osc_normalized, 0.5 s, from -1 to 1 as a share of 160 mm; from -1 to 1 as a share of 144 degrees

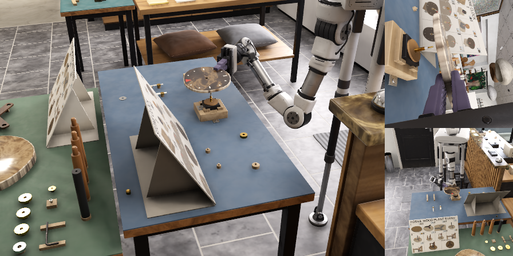R 661 21 129, 50 86 -7, 3 6 100, 10. Base. Camera 678 1563 834, 5 -85 -53, -100 -4 -3

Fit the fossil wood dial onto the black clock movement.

[-0.011, 0.196, -0.040, 0.003, 0.001, 0.049, 0.99, 0.000, 0.000, 0.000]
